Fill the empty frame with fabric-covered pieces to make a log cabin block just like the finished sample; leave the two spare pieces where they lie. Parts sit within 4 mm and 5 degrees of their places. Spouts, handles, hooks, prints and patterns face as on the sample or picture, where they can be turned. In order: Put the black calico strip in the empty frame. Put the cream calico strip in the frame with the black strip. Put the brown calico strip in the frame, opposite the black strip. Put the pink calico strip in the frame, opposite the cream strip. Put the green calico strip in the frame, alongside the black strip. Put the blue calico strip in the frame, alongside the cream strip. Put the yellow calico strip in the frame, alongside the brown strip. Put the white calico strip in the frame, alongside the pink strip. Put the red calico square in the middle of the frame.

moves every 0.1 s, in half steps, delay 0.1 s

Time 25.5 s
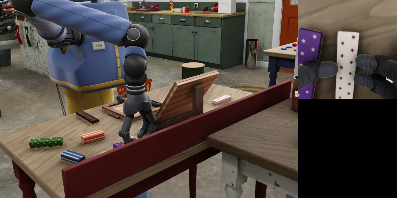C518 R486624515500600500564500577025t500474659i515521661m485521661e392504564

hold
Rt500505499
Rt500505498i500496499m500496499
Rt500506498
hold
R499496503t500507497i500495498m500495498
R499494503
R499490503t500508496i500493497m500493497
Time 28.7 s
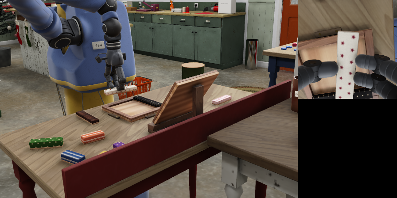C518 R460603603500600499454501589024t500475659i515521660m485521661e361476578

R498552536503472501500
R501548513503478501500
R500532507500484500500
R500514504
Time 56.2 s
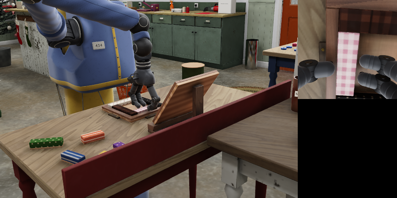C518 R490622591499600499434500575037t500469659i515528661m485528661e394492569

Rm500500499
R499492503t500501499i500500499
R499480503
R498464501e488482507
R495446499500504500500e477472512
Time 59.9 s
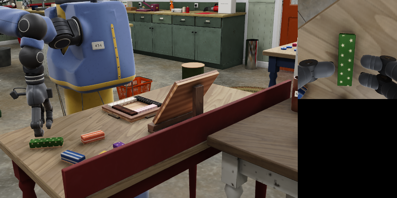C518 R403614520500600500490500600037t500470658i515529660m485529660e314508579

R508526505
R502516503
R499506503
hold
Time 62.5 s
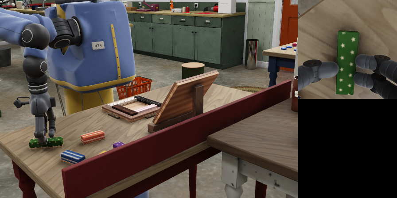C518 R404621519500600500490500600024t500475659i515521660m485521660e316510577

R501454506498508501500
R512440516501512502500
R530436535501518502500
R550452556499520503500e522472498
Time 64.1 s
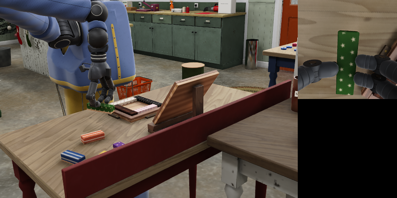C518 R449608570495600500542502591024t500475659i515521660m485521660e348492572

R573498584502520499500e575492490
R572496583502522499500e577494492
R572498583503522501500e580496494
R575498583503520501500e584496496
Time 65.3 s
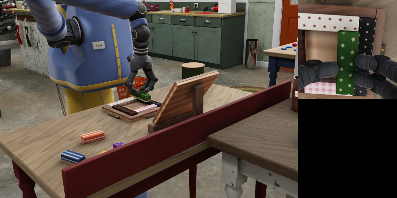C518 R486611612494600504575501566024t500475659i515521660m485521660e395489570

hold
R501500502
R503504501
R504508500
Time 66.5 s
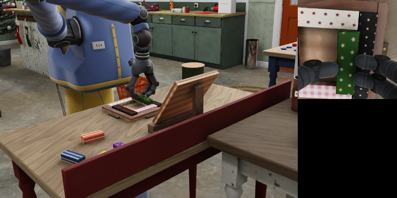C518 R487616611495600504575501566024t500475659i515521660m485521660e396492569

R500508507
R502508508
R504508507
R503508505
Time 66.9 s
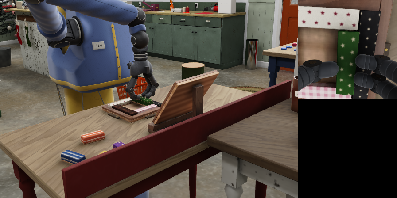C518 R487618612499600499575501566024t500475659i515521660m485521660e397492569

R501506506
R501504506
R500502504
R502500503
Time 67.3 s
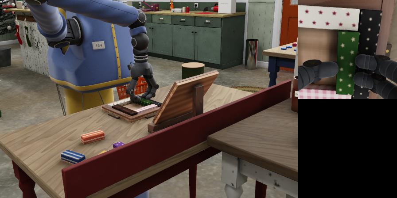C518 R487619612499600499575502566024t500475659i515521660m485521660e398494568

hold
hold
R501498502
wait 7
Ri500493498m500493498
Rt500505498i500497499m500497499
Rt500499500i500501500m500501500
Rt500498500i500502500m500502500
Rt500496500i500504500m500504500
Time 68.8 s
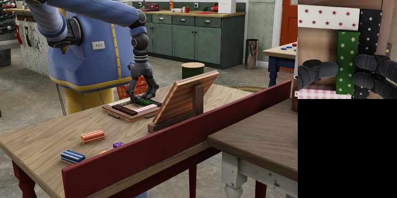C518 R487619612499600499575501566024t500475659i515521660m485521660e397494568

Rt500494500i500507500m500507500
Rt500496500i500507500m500507500
hold
Ri500502500m500502500
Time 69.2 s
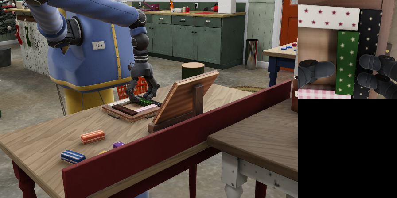C518 R487620612499600499575501566035t500469659i515527660m485527660e397494568

hold
hold
R499488503
R499476503t500501500
R497460495
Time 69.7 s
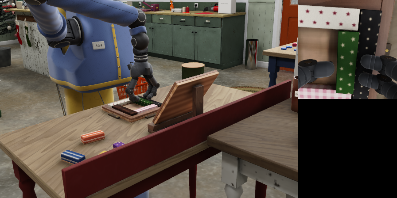C518 R487618612499600499575501566038t500469659i515529660m485529660e397493568

R493446484500498500500
R479452457500496500500e444482503
R466472423500494500500e426496497
R457490405500494500500e420512492
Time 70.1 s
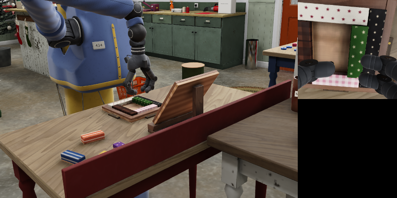C518 R484609605499600499574501567037t500470659i515529660m485529660e389489570

R455496401500494500500e426516493
R459498403500494500500e433518493
R457498405498494501500e439518495
R457498405498494501500e442516497
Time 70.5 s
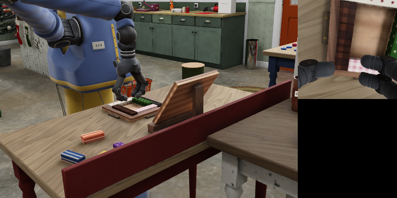C518 R476609585500600500571500571037t500470659i515529660m485529660e373491568

R457498405498496501500e448514498
R456498403498496501500e453514500
R458496402497494499500e459514501
R458496402497494499500e463514501
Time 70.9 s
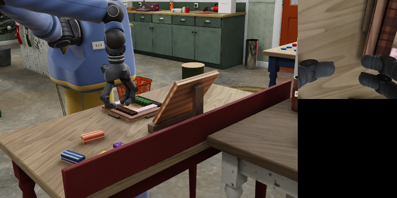C518 R465609561500600501568500574037t500470659i515529660m485529660e361494568

R457496405498494501500e471512499
R457498405498494501500e478512499
R459498403496494500500e483512499
R457496405496494500500e487512498
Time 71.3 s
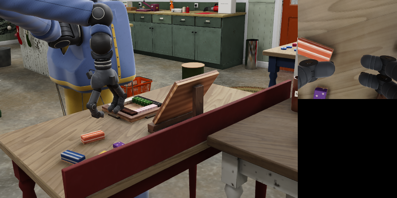C518 R456609539500600501564499577037t500470659i515529660m485529660e354496568

R456496403498494501500e493510497
R456498403498496501500e501510495
R459498403498496501500e506510494
R459496403497494499500e512510493
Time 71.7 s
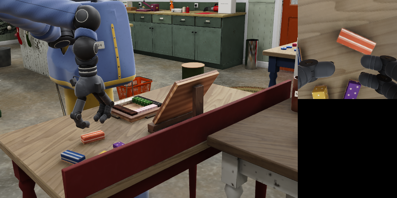C518 R447609520500600501561499579037t500470659i515529660m485529660e352498568

R459496403496494500500e516510493
R463498415497494502500e523512491
R469502428498494501500e524514490
R478508448e521514492
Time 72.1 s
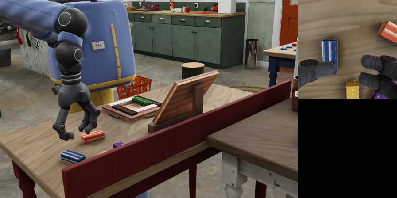C518 R437609497500600501557499582037t500470659i515529660m485529660e355499567

R485512467496498500500
R494508485497498502500
R499500498498498501500
hold
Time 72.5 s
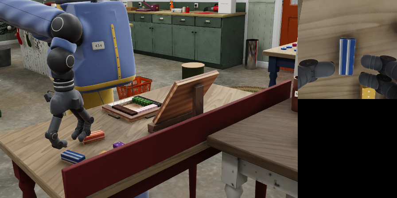C518 R434612490500600500555500583037t500470659i515529660m485529660e357501566

hold
hold
R501496502
R501500502
R502514503
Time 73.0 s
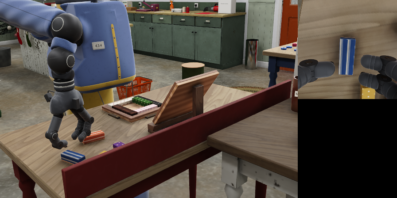C518 R434612490500600500555500583037t500470659i515529660m485529660e357501566

R502528503
R501536502
R501536502
R499526503
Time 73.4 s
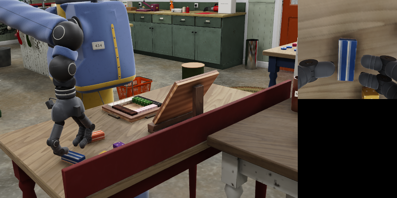C518 R435617490500600500555500583037t500470659i515529660m485529660e357504565

R500514504
hold
hold
hold
hold
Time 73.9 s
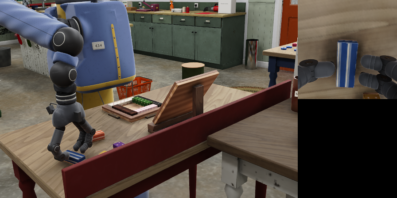C518 R435622490500600500555500583037t500470659i515529660m485529660e357507564

Rt500505500i500495500m500495500
hold
Ri500495500m500495500
Rt500503500i500495500m500495500
Ri500495500m500495500
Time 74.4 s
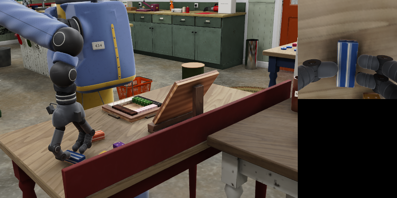C518 R435622490500600500555500583027t500474659i515524660m485524660e357507564

Rt500503500i500495500m500495500
Rt500499499i500499499m500499499
Rt500503497i500497498m500497498
Rt500506496i500495497m500495497
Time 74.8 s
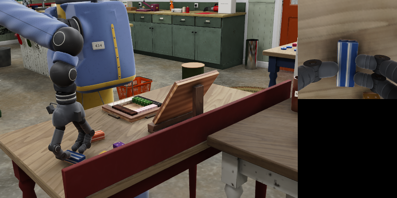C518 R435622490500600500555500583024t500475659i515521660m485521660e357507564

Rt500509496i500494497m500494497
hold
Rt500510495i500492497m500492497
hold
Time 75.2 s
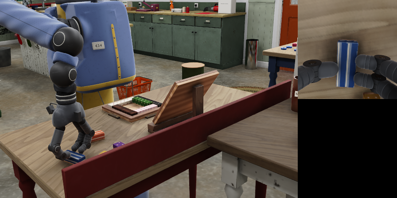C518 R435622490500600500555500583024t500475659i515521660m485521660e357507564

Rt500510495
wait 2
R499488503
R499476503500498500500
R500458504500492500500
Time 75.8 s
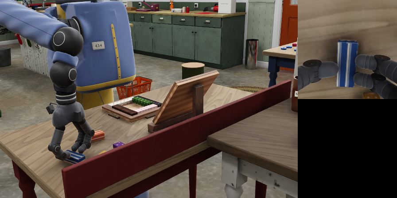C518 R435622490500600500555500583024t500475659i515521660m485521660e357506564

R504444514500484500500e505472509
R513438537500478500500e497464514
R519444563500472500500e486468515
R525468585500472500500e478478513
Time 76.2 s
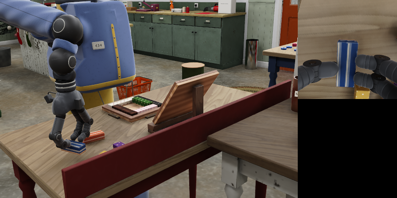C518 R436611493500600500546500589024t500475659i515521660m485521660e356500567

R530488601500472500500
R531496607501472502500
R531496607503472501500
R534498608502470499500e490492506
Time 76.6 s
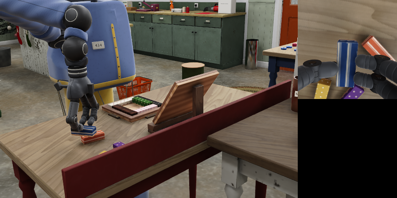C518 R441607511500600499528501596024t500475659i515521660m485521660e350495570

R534498608502470499500e494492506
R531496607503472501500e499490505
R529498608503472501500e504492502
R531498607502472499500e504492502
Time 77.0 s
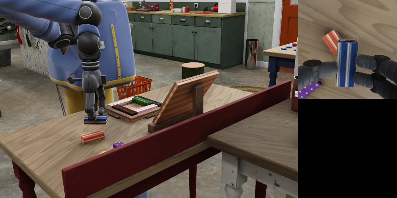C518 R447607533500600499507501600024t500475659i515521660m485521660e348492572

R533498606502472499500e510492501
R533498606503472501500e521492499
R532496609503472501500e523490500
R532496609502470499500e526490501
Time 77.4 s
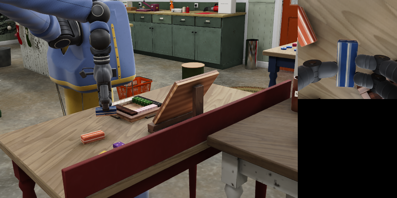C518 R454607559500600499483501599024t500475659i515521660m485521660e351489573

R532498609502470499500e532488499
R533498606503472501500e538488498
R533498606503472501500e544488499
R534498608502472499500e547488500
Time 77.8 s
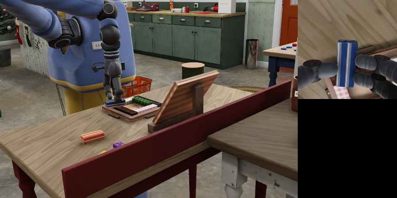C518 R461607582500600499462501592024t500475659i515521660m485521660e359484573

R531500603502472499500e549486501
R527502589503472501500
R521506571503474501500
R514508547502480499500
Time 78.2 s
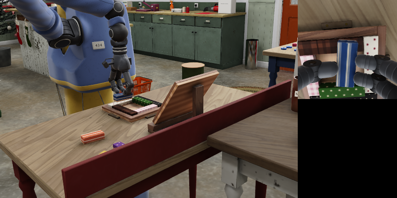C518 R467608603500600499443501582024t500475659i515521660m485521660e371480574

R508506530502486499500
hold
hold
R502498503502500499500
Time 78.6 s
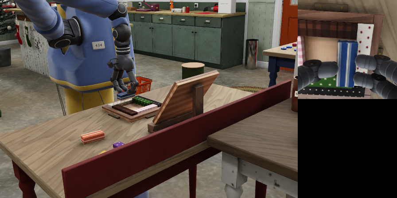C518 R469609610500600499435500576024t500475659i515521660m485521660e376480574

hold
R501500502
R501504502
R502506503498500501500
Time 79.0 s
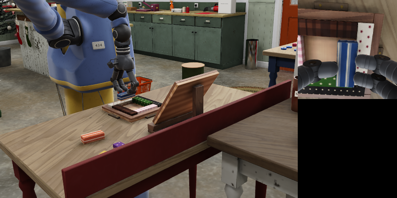C518 R469610610500600500434500576024t500475659i515521660m485521660e375481574

R503508505
R502508503
R499508503
R501508502
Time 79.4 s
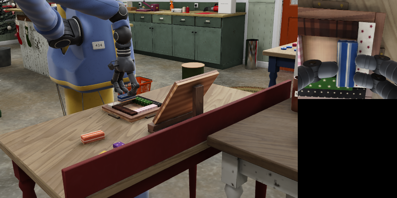C518 R469612610500600500434500576024t500475659i515521660m485521660e377482573

R503508505e506504499
R504508507
R503508505
R499508503
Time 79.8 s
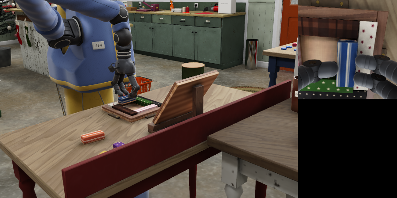C518 R470614610500600500434500575024t500475659i515521660m485521660e379482573

R499508503
R498508504
R497508507
R497508507
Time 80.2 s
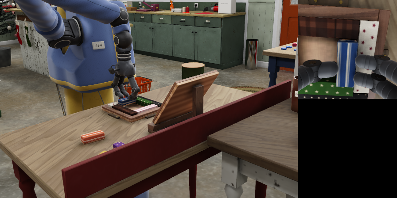C518 R470616610500600500434500576024t500475659i515521660m485521660e379484572

R498508504
R498508504
R499506503
R499504503
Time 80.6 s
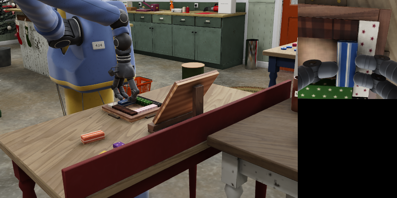C518 R469619611500600500434500575024t500475659i515521660m485521660e380485571

hold
R500500504
hold
hold
R501498502
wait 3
